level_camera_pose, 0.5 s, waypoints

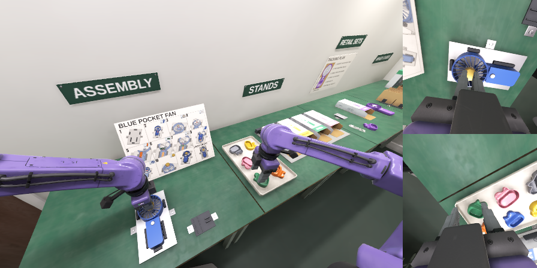R 240 494 326, 0 100 0, -12 0 99, 53. L -202 530 218, 0 100 0, 42 0 -91, 14. Base. Camera 595, 0 64 76, 100 0 0
R560624332500600500488500599053 L450632305500600500542500409014 B500500500

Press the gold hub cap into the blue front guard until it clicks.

R560623331500600500488500599053 L434618289500600500542500409044
